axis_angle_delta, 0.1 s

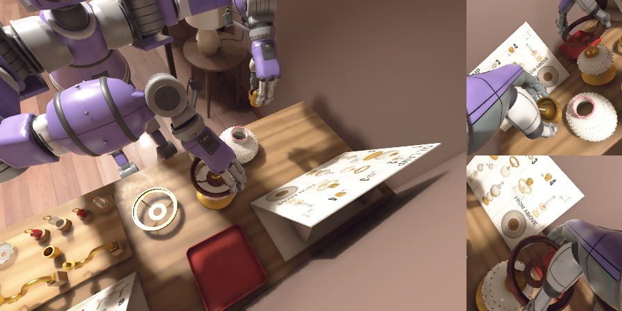R 589 74 198, 0 0 -100, 96 28 0, 96, tips 16 -21 118, 21 114 119, 4 114 121, -13 111 120. L 481 305 233, 1 0 -100, -93 37 -1, 42, tips 15 -17 124, 24 -75 125, 7 -75 125, -11 -43 56. Camera 778 -81 672, -36 38 -85, 65 76 7

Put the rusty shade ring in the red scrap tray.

right position: 4.8 -2.8 -1.9; rotation: 0.00 0.00 -1.00 2.5; thumb: -0.3 0.8 0.3; index: 0.0 -1.0 0.4; middle: 0.0 -0.5 0.1; ring: 0.1 -0.3 0.1
left position: 0.0 0.0 0.0; gripper: 2.8; thumb: 0.2 -2.0 -0.4; index: -0.1 1.1 -0.2; middle: 0.0 0.9 -0.2; ring: 0.0 0.0 0.0
